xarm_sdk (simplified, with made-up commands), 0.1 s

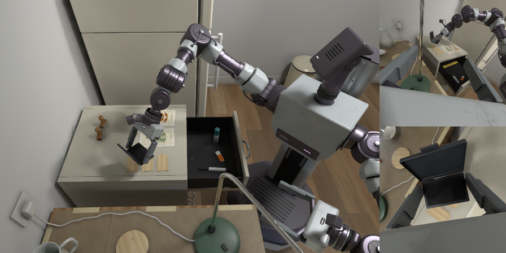R 609 -404 892, 63 4 -78, -1 -100 -6, 94. L 501 77 1037, 12 -99 -9, -99 -12 -3, 104. Camera 865 112 1664, -48 -45 -75, -69 72 0
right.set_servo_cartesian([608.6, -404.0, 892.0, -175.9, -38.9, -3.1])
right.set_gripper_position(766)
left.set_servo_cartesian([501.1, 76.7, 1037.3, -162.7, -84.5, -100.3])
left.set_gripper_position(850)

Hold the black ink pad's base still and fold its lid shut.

right.set_servo_cartesian([588.4, -376.6, 897.9, -175.0, -39.6, 6.3])
right.set_gripper_position(692)
left.set_servo_cartesian([500.9, 76.9, 1037.4, -162.1, -84.5, -100.9])
